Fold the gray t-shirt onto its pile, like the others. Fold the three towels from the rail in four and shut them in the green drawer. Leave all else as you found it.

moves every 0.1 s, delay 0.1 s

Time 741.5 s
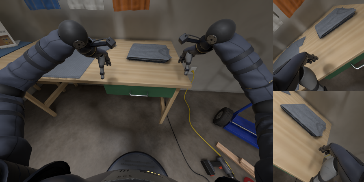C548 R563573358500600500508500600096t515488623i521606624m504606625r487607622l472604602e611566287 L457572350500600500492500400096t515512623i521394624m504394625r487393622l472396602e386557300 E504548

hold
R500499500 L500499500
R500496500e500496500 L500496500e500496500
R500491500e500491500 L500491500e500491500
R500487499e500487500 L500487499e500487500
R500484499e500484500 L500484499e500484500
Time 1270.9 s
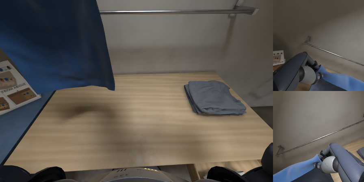C549 R471473314428563530547512587000t515540625i520554626m504549625r488547622l472549609e561485281 L402473313570563534552488415000t514463625i521450626m505452625r488453622l472451609e370520263 E500549

R504490496 L504489496e504488494
hold
hold
L500501501
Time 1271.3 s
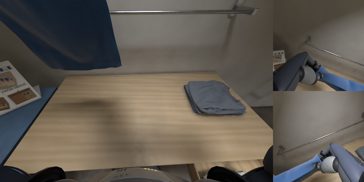C549 R473469313428563529547513587000t515540625i520554626m504549625r488547622l472549609e560483278 L404470311570563533552487415000t514463625i521450626m505452625r488453622l472451609e372514261 E500549

hold
hold
hold
R507502500499501500500 L507502499e499500497
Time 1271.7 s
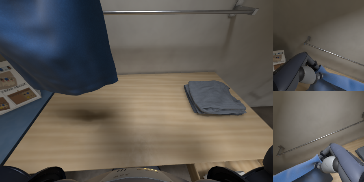C549 R473470313428563529547513587000t515540625i520554626m504549625r488547622l472549609e561483279 L404470311570563533552487415000t514463625i521450626m505452625r488453622l472451609e372515261 E500549

R513504499 L513504499499500500500e498499494
R517505498499500500500 L516505499498500500500e498498492
R518505498498500500500 L517505498498500500500e498498493
R517506498498500500500 L517506497498500500500e499499497
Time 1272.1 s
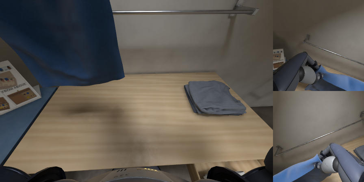C549 R478471312428563529548514587000t515540625i520554626m504549625r488547622l472549609e565484279 L409472311570564532552486416000t514463625i521450626m505452625r488453622l472451609e371514258 E500549

R516506498498500500500 L516506498
R516507498498500500500 L515507499498500500500
R517508498498500500500 L516507499
R518508498498500499500 L518508498498501500500
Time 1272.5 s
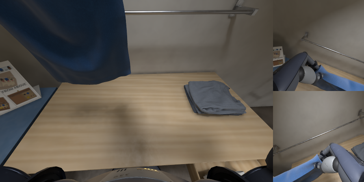C549 R485475312428564527548517586000t515540625i520554626m504549625r488547622l472549609e572487280 L416475310570565531552483416000t514463625i521450626m505452625r488453622l472451609e371515258 E500549

R518508498498500499500 L518508497498500500500
R517509497498500500500 L517508497498500500500
R517509497498500500500 L517509498497500500500
R518510498497500500500 L517510498
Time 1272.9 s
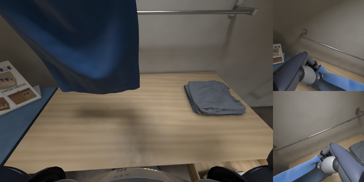C549 R493479310428565526548519586000t515540625i520554626m504549625r488547622l472549609e579490281 L424479309570565529552481417000t514463625i521450626m505452625r488453622l472451609e371515259 E500549

R518511498 L517510498498500500500
R518511498498500500500 L517511498497501499500
R517511498497500499500 L518512498e500500499
R517512498497500499500e517508496 L517512497498500500500
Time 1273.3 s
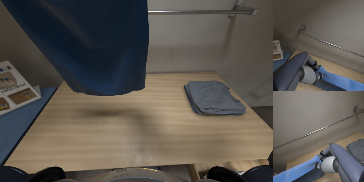C549 R501483309428566523548522585000t515540625i520554626m504549625r488547622l472549609e586494282 L431483308571566526551478417000t514463625i521450625m505452625r488453622l472451609e371515260 E500549

R516513497498500500500e520506491 L516512497497500500500
R517513496498500500500e521506489 L516513497497500500500
R517514497497500500500e519507492 L516514498497500500500
R516514498497500500500 L516514498
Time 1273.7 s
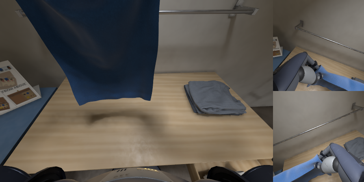C549 R508489308428567521548525584000t515540625i520554626m504549625r488547622l472549609e594497279 L439489307570567524552475418000t514463625i521450625m505452625r488453622l472451609e372515261 E500549

R515515498497500499500 L515515498498500500500
R514516498497500499500 L514516498497501500500
R514516498497500500500 L513516498497501500500
R513516498497500500500 L513516498497500500500
